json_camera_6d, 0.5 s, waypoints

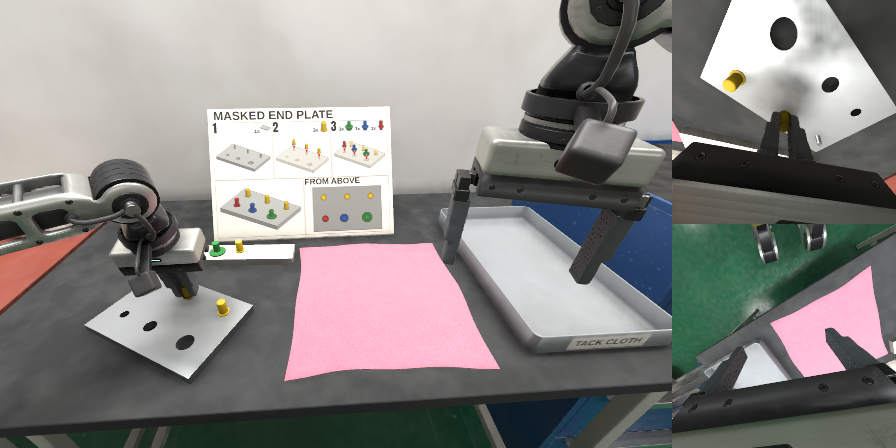R 177 35 291, 0 85 53, -97 -13 20, 110. L -255 109 495, -2 71 70, -100 5 -8, 12. Base. Camera 1213, 0 -85 -53
{"right": {"position": [0.177, 0.035, 0.291], "rotation": [-0.241, 0.510, -0.826, -0.971, -0.128, 0.204], "gripper": 0.110}, "left": {"position": [-0.255, 0.109, 0.495], "rotation": [0.091, 0.703, -0.706, -0.996, 0.051, -0.077], "gripper": 0.012}, "base": [0.000, 0.000, 0.000]}

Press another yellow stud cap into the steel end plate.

{"right": {"position": [0.177, 0.035, 0.291], "rotation": [-0.241, 0.510, -0.826, -0.971, -0.128, 0.204], "gripper": 0.110}, "left": {"position": [-0.255, 0.113, 0.498], "rotation": [0.091, 0.703, -0.705, -0.996, 0.051, -0.077], "gripper": 0.012}, "base": [0.000, 0.000, 0.000]}
